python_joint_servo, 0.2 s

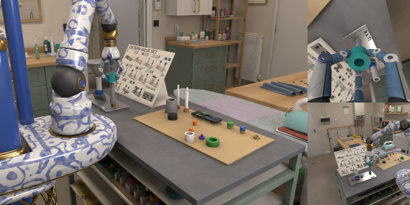R joints -35 22 13 100 -6 58 -70, 381 327 164, 1 1 -100, -50 87 1, 44, tips 0 -29 146, 27 15 146, -25 14 146. Torso joints 585. Base. Camera -250 -947 503, 54 78 -32, 82 -57 0
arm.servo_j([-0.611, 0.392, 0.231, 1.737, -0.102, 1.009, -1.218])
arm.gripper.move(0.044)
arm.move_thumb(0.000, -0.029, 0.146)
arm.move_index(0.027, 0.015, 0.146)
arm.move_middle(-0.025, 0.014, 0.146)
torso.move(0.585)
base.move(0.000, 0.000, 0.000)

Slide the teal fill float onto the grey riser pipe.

arm.servo_j([-0.609, 0.399, 0.230, 1.742, -0.104, 0.998, -1.219])
arm.gripper.move(0.029)
arm.move_thumb(0.000, -0.017, 0.141)
arm.move_index(0.010, 0.006, 0.139)
arm.move_middle(-0.009, 0.006, 0.140)
